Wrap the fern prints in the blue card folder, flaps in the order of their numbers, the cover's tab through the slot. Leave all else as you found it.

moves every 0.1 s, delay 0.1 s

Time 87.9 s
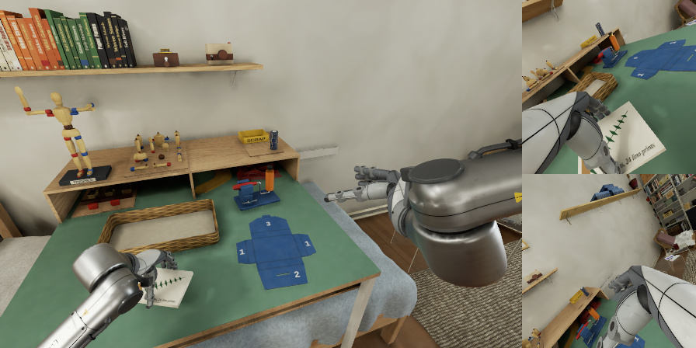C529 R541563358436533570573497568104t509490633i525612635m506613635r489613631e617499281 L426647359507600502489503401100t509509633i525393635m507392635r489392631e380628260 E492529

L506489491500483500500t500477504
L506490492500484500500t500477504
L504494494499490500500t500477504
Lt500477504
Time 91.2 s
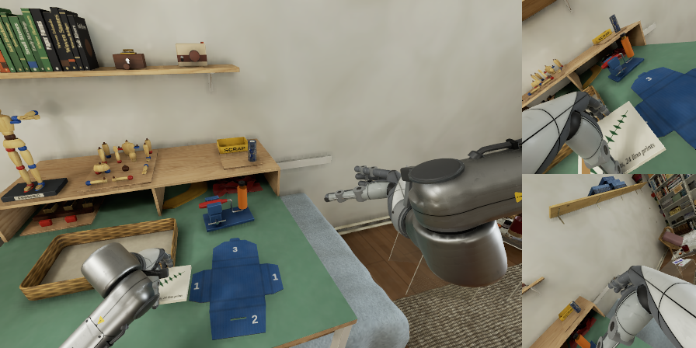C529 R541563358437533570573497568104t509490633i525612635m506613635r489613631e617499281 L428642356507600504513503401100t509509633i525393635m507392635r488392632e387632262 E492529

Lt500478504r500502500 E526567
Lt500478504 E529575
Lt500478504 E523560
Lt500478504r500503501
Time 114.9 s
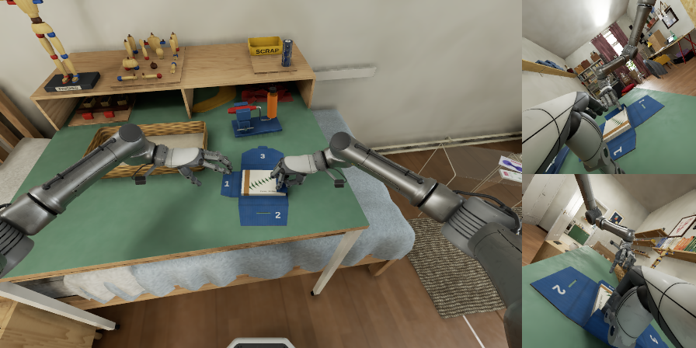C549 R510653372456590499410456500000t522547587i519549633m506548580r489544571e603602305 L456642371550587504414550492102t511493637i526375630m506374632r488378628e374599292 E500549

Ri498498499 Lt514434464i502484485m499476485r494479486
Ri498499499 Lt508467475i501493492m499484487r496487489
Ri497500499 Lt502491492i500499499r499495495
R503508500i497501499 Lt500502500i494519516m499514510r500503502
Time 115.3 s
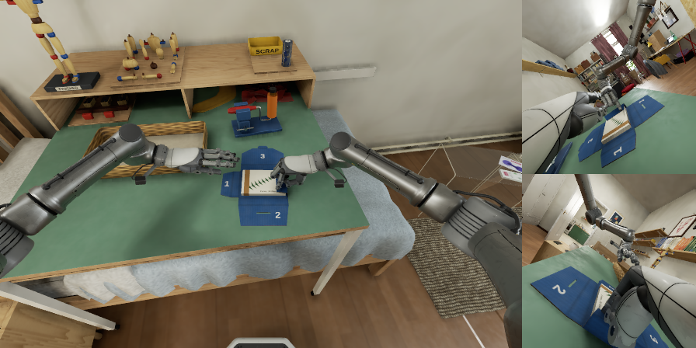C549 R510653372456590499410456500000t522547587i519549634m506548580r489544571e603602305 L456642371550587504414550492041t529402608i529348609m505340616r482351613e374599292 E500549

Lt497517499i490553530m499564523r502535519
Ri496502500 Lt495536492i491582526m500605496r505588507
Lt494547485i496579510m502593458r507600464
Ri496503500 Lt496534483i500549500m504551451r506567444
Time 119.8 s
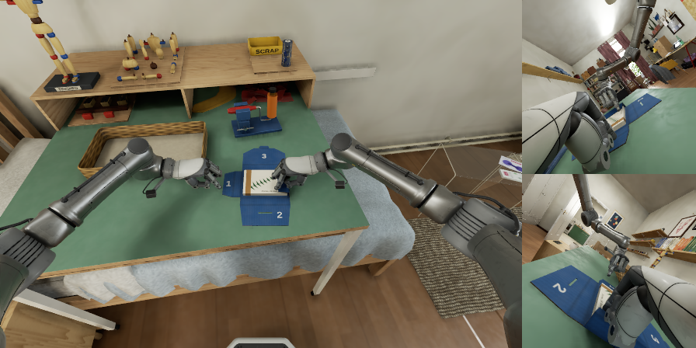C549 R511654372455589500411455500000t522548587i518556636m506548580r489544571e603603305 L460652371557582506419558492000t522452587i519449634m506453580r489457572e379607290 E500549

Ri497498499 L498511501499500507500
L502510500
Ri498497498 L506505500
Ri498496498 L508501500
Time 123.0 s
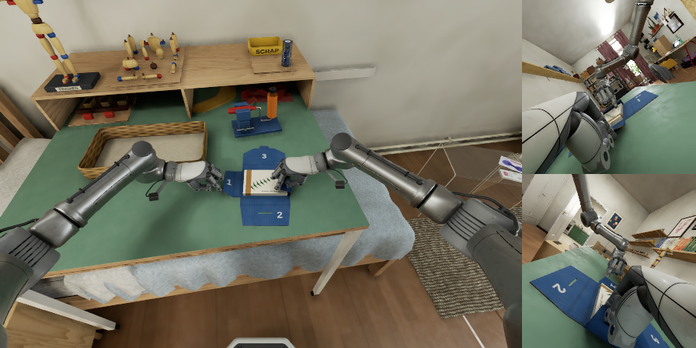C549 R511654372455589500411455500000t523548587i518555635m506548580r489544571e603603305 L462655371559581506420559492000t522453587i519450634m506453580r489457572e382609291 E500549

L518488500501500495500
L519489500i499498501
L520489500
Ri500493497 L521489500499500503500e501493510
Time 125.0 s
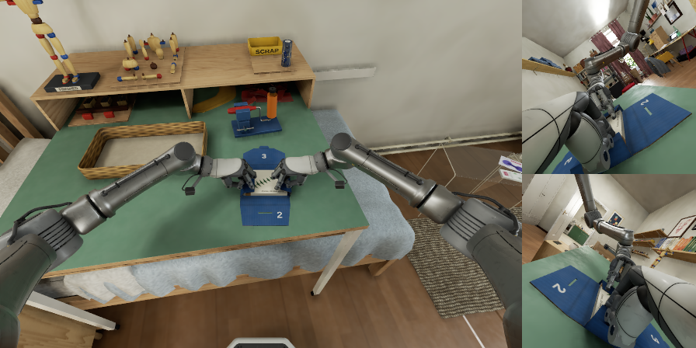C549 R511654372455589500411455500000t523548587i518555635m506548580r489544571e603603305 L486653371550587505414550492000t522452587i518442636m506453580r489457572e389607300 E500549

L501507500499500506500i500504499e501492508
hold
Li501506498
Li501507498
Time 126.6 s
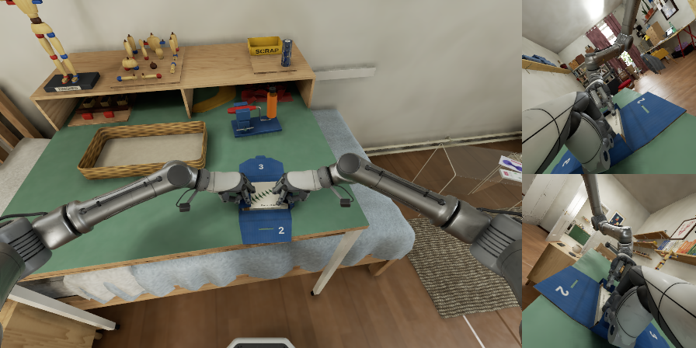C549 R511654356455589500411455500000t523548587i518554635m506548580r489544571e613603296 L485653355544589505411545491000t522452587i518447635m506453580r489457572e379604294 E500549

L499508490
Li500512495
R501507497
hold
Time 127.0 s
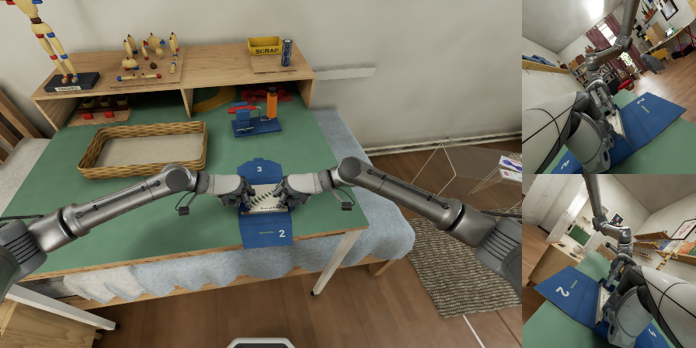C549 R511654354455589500411455500000t523548587i518554635m506548580r489544571e614603294 L485653353545589505411545491000t522452587i520449635m506453580r489457572e378604292 E500549

Rt500499500
R500502502499495501500i500495498
R500495506499492503500
R501486507500494503500i499497498
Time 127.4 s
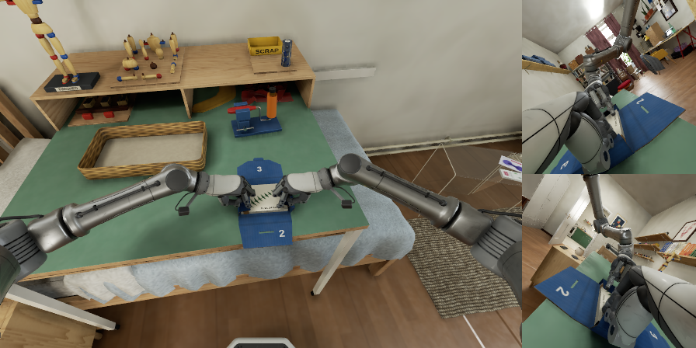C549 R511653355454589497411454496000t522547587i519550634m506548580r489544571e613603295 L485653353545589505411545491000t522452587i519448635m506453580r489457572e377604292 E500549

R502479506500497501500i499499499
R503478508501500494500t500501500i499503501
R503480511501501487500
R500483513501502484500i499505502 Li501511496
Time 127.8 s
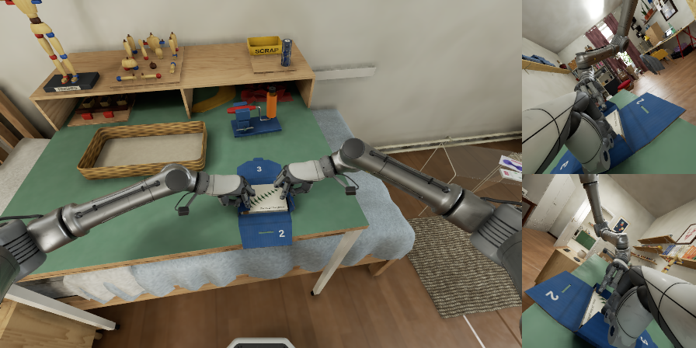C549 R512645358458591497410458493000t522547587i519548633m506548580r489544571e612599299 L485653353544589505411545491000t522452587i519449634m506453580r489457572e377603292 E500549

R498485515501502483500i500502501
R493488516501502483500i500502501e487471528 Li501510496
R489491516501501483500 Li501509496
R487493516501501483500
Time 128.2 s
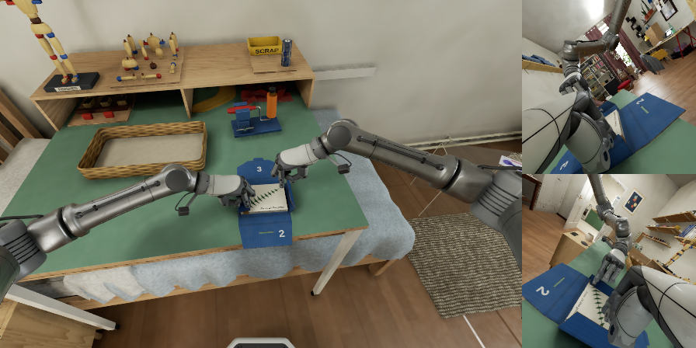C549 R512640365482598498402482495000t522548587i519551634m506548580r489544571e610587310 L485653353544589505411545491000t522452587i519449634m506453580r489457572e377604292 E500549

R487494515501501485500
R491496510501501491500 Li501508497
R496498503501500496500
hold
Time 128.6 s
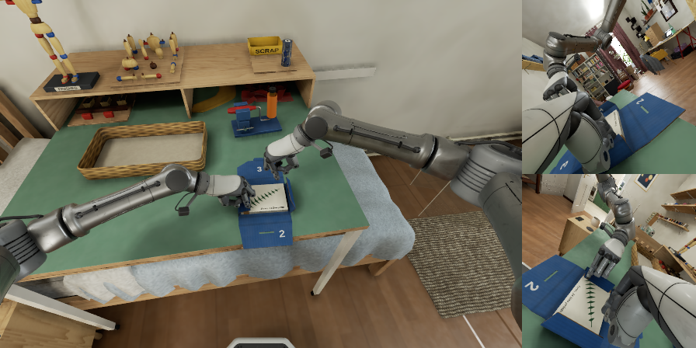C549 R509638370500600499400500496000t522548587i519551634m506548580r489544571e601579319 L485653353545589505411545491000t522453587i519449634m506453580r489457572e378603292 E500549

hold
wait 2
R500500499
R501501498
hold
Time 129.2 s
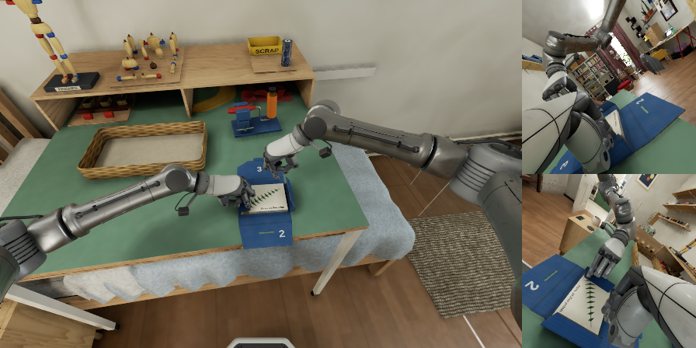C549 R508638370500600500400500496000t522548587i519551634m506548580r489544571e600579319 L485653353545589505411545491000t522453587i519448634m506453580r489457572e377603292 E500549

Li501508497
R499499500
hold
Rt500500502i499504501 Li501508496
Rt498499518i497519504
Rt493482540i497535505
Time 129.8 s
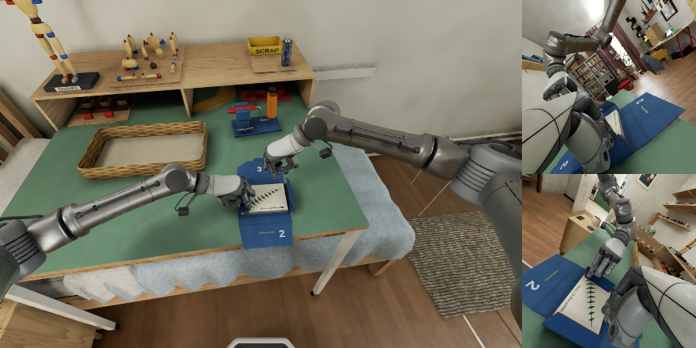C549 R508638370500600500400500496000t522548587i519551634m506548580r489544571e601579319 L485653353545589505411545491000t522452587i518448635m506453580r489457572e377604292 E500549

Rt488453544i497547502 Li500507497
Rt489448528i499542498
Rt493460507i501529495 Li500506497
Li500505498
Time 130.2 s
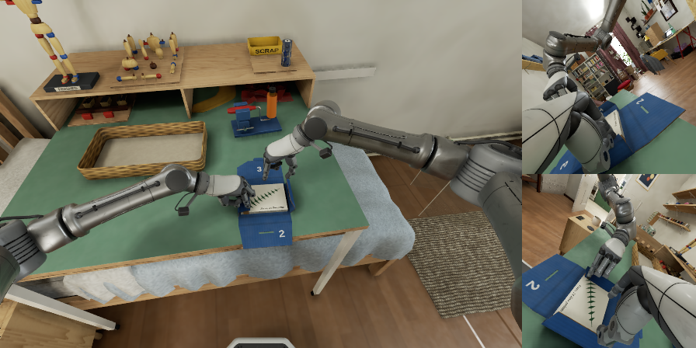C549 R508638370500600500400500496048t511508636i516598638m506548580r489544571e600579319 L485653353545589505411545491000t522453587i519449634m506453580r489457572e377604292 E500549

Rt499493498
Li499504498
R498506499 Li499503498
R496517499
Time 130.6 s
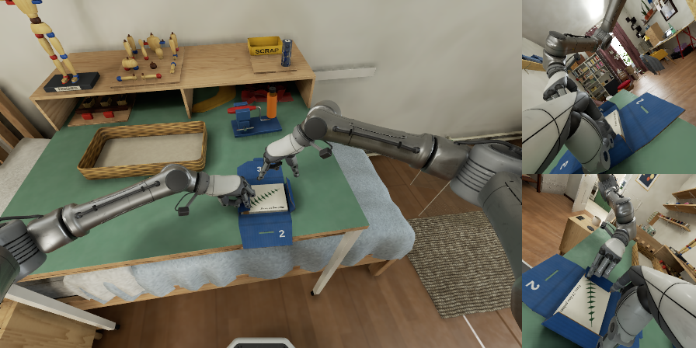C549 R508638370500600500400500496071t509491633i517608636m506548580r489544571e601579319 L485653353544589505411545491000t522453587i519448634m506453580r489457572e377603292 E500549

R490521499 Li499502499
R483515498
R479510497 Li499502499
R480508497 Li498501499
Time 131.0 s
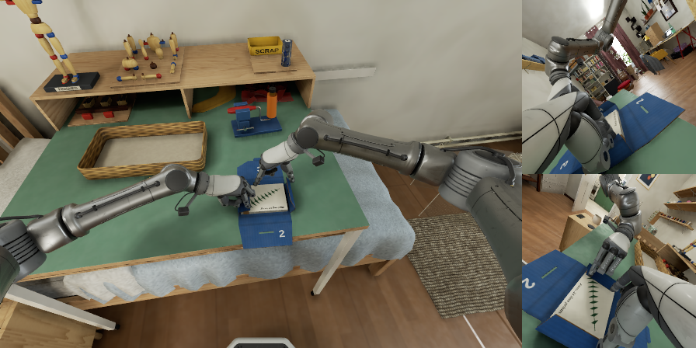C549 R505645370500600500400500496072t509490633i517608636m506548580r489544571e596584320 L485653353544589505411545491000t522453587i518448634m506453580r489457572e377603292 E500549

R484509498
R491510499 Li498501499
R496508499 Li498501499
R499504499 Li498501499
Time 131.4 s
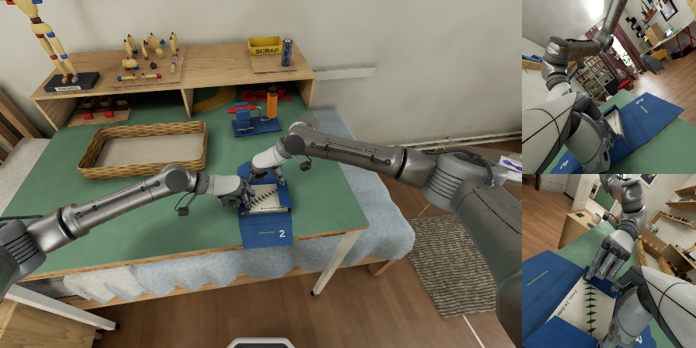C549 R498650369501600500400501496072t509489633i517608636m506548580r489544571e591587321 L485653353544589505411545491000t522453587i518447635m506453580r489457572e378603292 E500549

Li498500499
hold
Rt500502501
L498505498500498499500
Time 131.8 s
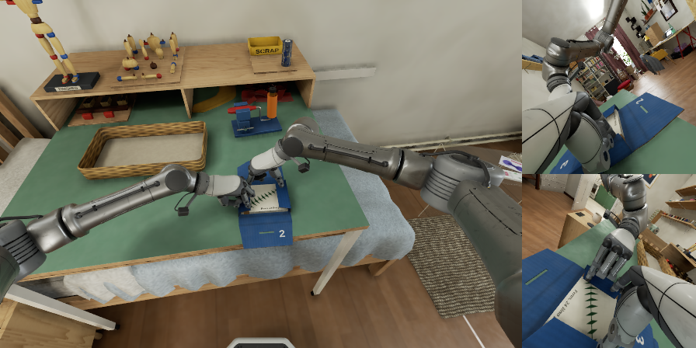C549 R497651369501600500400501496073t509489633i517608636m506548580r489544571e591587321 L485653353544589505411545491000t522452587i518446635m506453580r489457572e377604292 E500549

L495500499500494496500i498500499
L494494498500492495500
L496487497500493496500
L498484495500493501500i498498500
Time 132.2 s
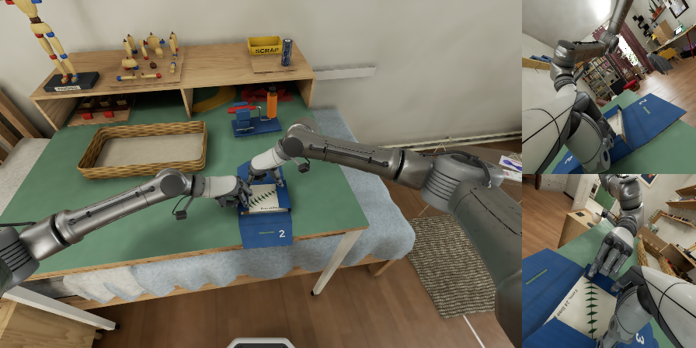C549 R497651369501600500400501496071t509490633i517608636m506548580r489544571e591587321 L483652352547588507413548486000t522452587i518447635m506453580r489457572e375604288 E500549

R501500499500500501500i499505498 L500486493498491507500i499498501
Ri499506498 L503489490497490511500
Ri499507498 L504490490497489513500i500499500
Ri500507498 L504491490497487511500
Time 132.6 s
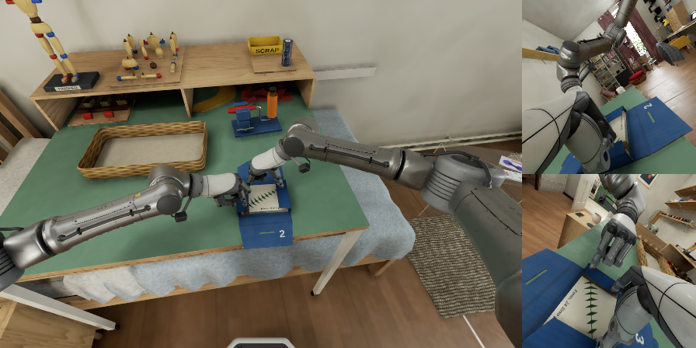C549 R497651369500600500400500496072t509490633i516609635m506548580r489544571e591587320 L483646350539591511413541473000t522452587i518448635m506453580r489457572e372603285 E500549

L505493488497484507500
R500501499i500503499 L506495485498483504500
L508497483499483503500
L509498483498483503500
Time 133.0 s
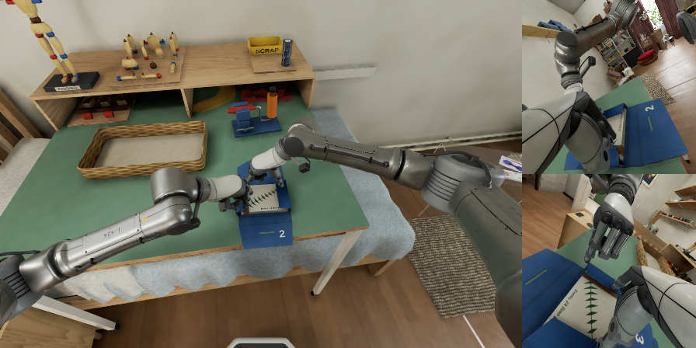C549 R497651369500600500400500496075t509490633i516615633m506548580r489544571e591587321 L484643345526596513417529452000t522452587i519448634m506453580r489457572e378615278 E500549

Rt500501500i500499500 L509499483498482503500
L510499483498482503500
Ri500498501 L510500483498483503500
L511501482499483503500
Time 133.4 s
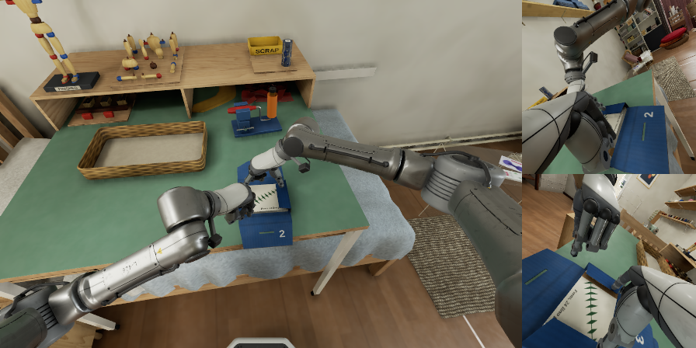C549 R497651369500600500400500496075t509490633i516614633m506548580r489544571e591587321 L487643338518597516432524431000t522452587i519448634m506453580r489457572e391629269 E500549

L512503480501483501500
L513505478504484500500
Rt500502500i500499500 L514507477506484499500
L515508477507484498500
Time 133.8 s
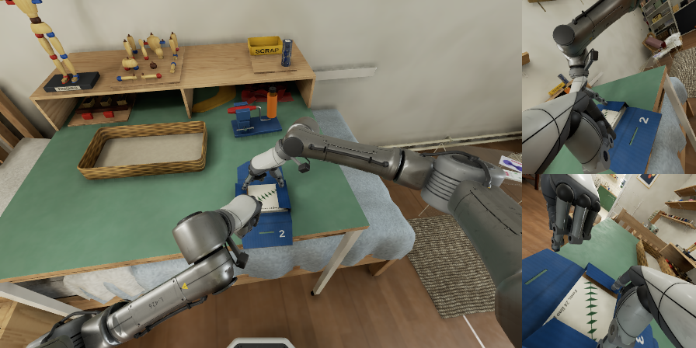C549 R497651369500600500400500496074t509490633i516613634m506548580r489544571e591587321 L491644330512597521452525416000t522452587i519448634m506453580r489457572e406640257 E500549

Rt500503500 L515509477507485498500e531513458
Rt500503500 L514510478507485498500e527508460
Rt501504501 L513513481508485497500
Ri500499501 L510516484510486497500
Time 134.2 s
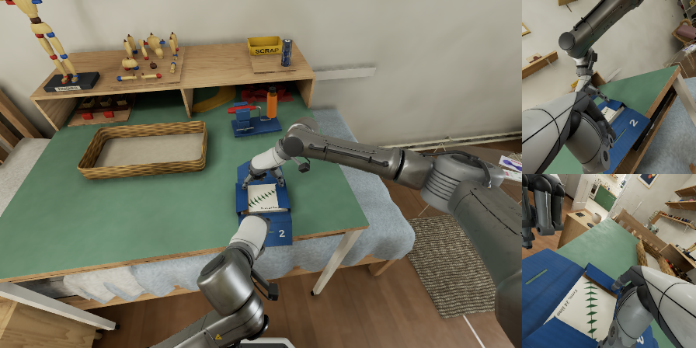C549 R497651369500600500400500496072t509491632i516612634m506548580r489544571e591587321 L497647321509594534474535410000t522452587i519448634m506453580r489457572e420646238 E500549

L508519486512487498500
Ri501499500 L505516490510491499500
Ri501498500 L503509495
hold
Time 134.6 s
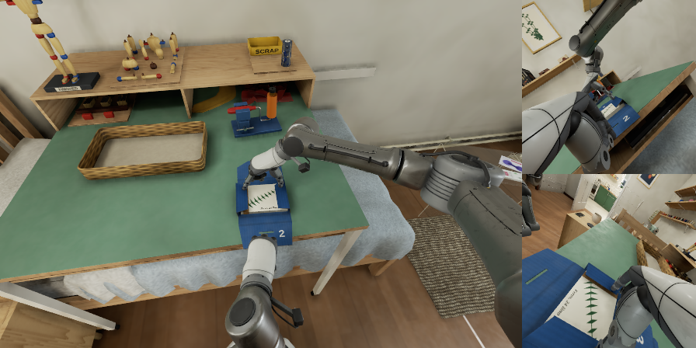C549 R497651369500600500400500496071t509493633i516612634m506548580r489544571e590587321 L501654317504587549493549413000t522452587i519448634m506453580r489457572e426646223 E500549

Ri500497501 L499500500500500500500
Ri500496501
Ri500495501
Ri500495501
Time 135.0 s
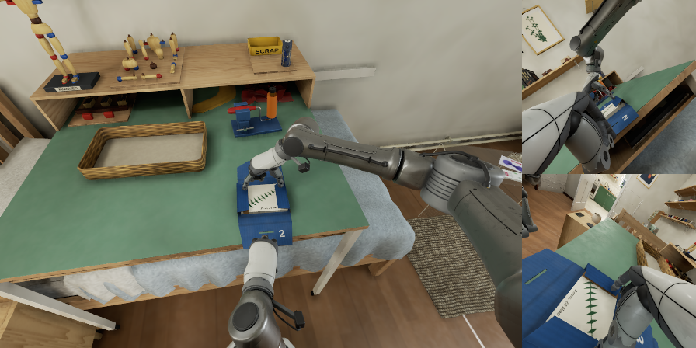C549 R497651369500600500400500496069t509493633i517609635m506548580r489544571e590587321 L501654316504587550493550414000t522452587i519448634m506453580r489457572e426646223 E500549

Ri500495501
Ri500495502
Ri501495501
Ri501495501
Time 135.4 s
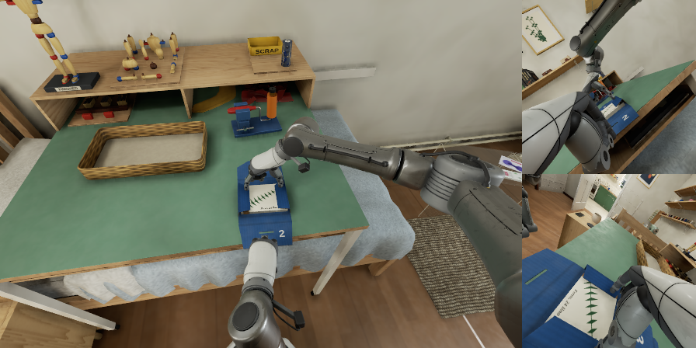C549 R497651369500600500400500496067t509493633i516605636m506548580r489544571e590587321 L501654316504587549493550413000t522452587i519448634m506453580r489457572e426646223 E500549

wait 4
Ri499500500
hold
hold
Ri500501500
hold
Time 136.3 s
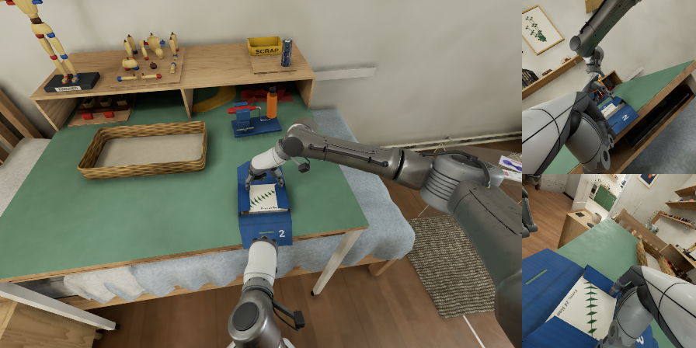C549 R497651369501600500400501496065t509493633i517600637m506548580r489544571e590587321 L501654316504587549493550413000t522452587i519448634m506453580r489457572e426646223 E500549

hold
Ri500501500
hold
Ri500502500
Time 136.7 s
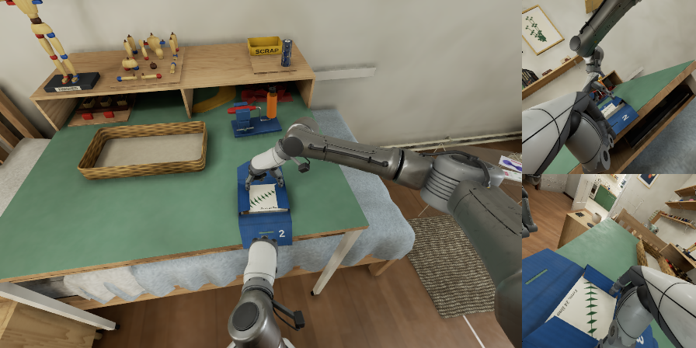C549 R497651369501600500400501496065t509493633i517600637m506548580r489544571e590587321 L501655316504587549493550413000t522452587i519448634m506453580r489457572e426646223 E500549

hold
hold
Ri500502499
Ri500502499
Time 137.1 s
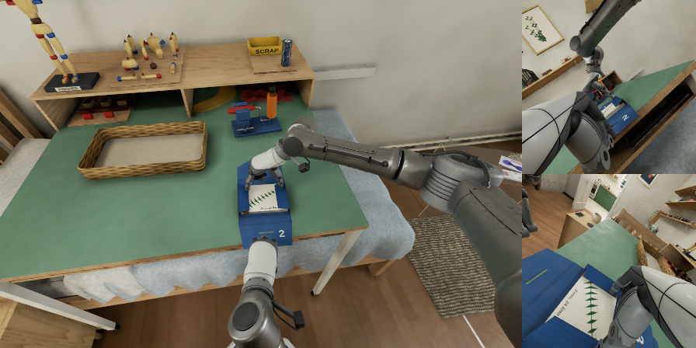C549 R497651369501600500400501496066t509493633i517602637m506548580r489544571e590587321 L501655316504587549493550413000t522452587i519448634m506453580r489457572e426646223 E500549

Ri500503499
hold
hold
Ri500501500
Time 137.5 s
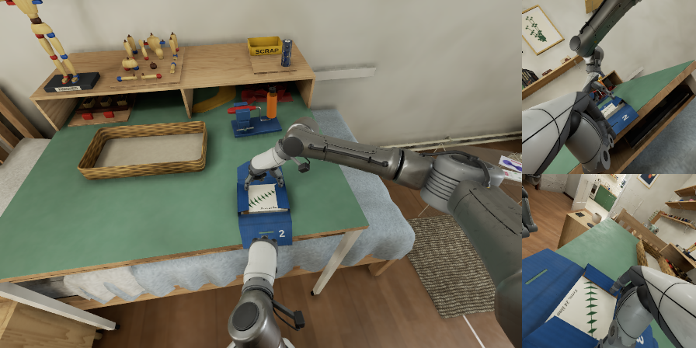C549 R497651369501600500400500496067t509493633i517604636m506548580r489544571e590587321 L501655316504587549493550413000t522452587i519448634m506453580r489457572e426646223 E500549

hold
Ri500499500
hold
hold
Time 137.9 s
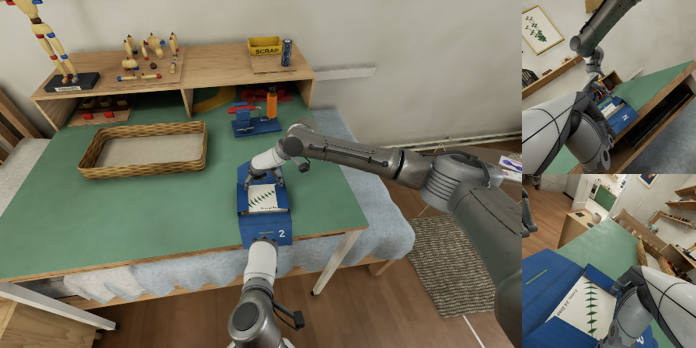C549 R497651369500600500400500496067t509493633i517604636m506548580r489544571e590587321 L501655316504587549493550413000t522452587i519448634m506453580r489457572e426646223 E500549

hold
Ri500499500
hold
Ri500498501
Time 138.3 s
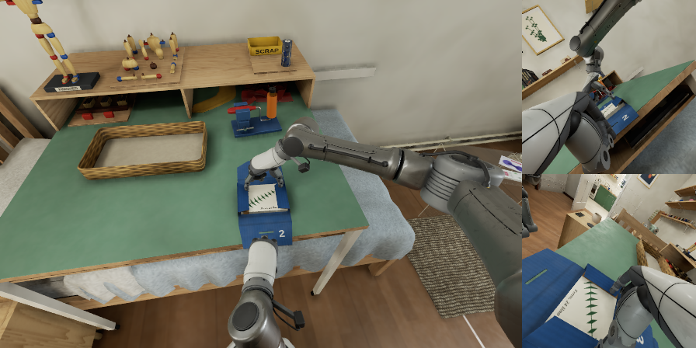C549 R497651369501600500400501496066t509493633i517603636m506548580r489544571e590587321 L501655316504587549493550413000t522452587i519448634m506453580r489457572e426646223 E500549

Ri500498501
Ri500498501
hold
hold
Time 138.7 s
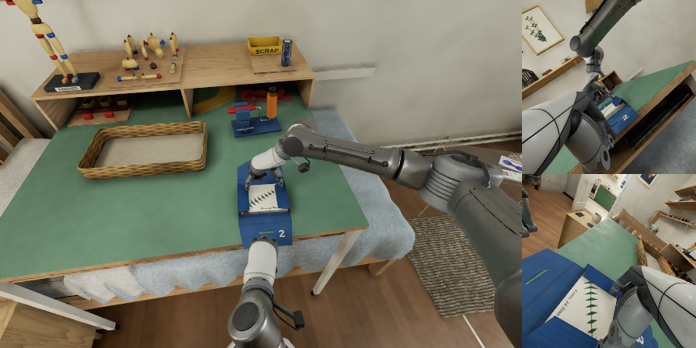C549 R497651369501600500400501496066t509493633i517602637m506548580r489544571e590587321 L501655316504587549493550413000t522452587i519448634m506453580r489457572e426646223 E500549

hold
Ri499501499
hold
Ri500502499
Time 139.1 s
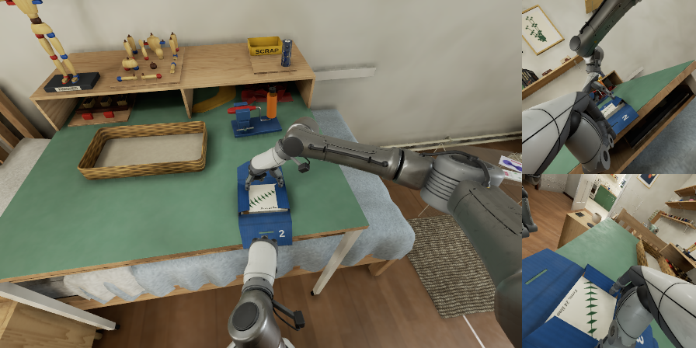C549 R497651369501600500400501496066t509493633i516601637m506548580r489544571e590587321 L501655316504587549493550413000t522452587i519448634m506453580r489457572e426646223 E500549

Ri500502500
hold
hold
hold
